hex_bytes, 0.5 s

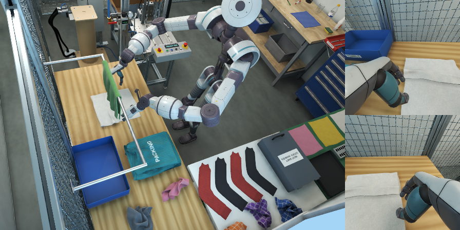R -150 1565 1283, 21 90 -39, -97 24 2, 37, tips 21 29 153, 30 86 155, 6 86 154. L -36 1566 1014, -14 89 42, 66 -24 71, 36, tips 21 -30 153, 30 -86 155, 5 -87 154. Base. Camera 1669, 16 82 55, 98 -19 0

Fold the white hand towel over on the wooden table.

7A169287C70D5C94F5B1A8008008008008008008008008007B098388A8E55C9B25B10800800800800800800800800800800800800
